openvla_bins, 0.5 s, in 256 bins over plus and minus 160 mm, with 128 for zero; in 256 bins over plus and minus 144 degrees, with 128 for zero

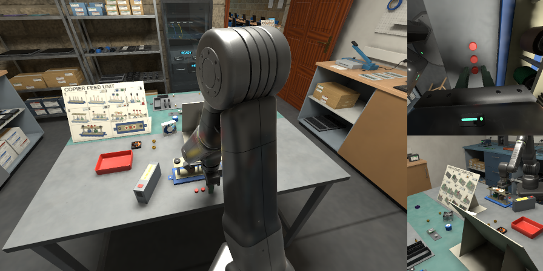R 25 214 726, 0 80 60, -22 -59 78, 28. Base. Camera 625, 0 -80 -61

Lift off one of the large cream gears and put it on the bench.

126 69 93 128 128 128 120 128 128 128
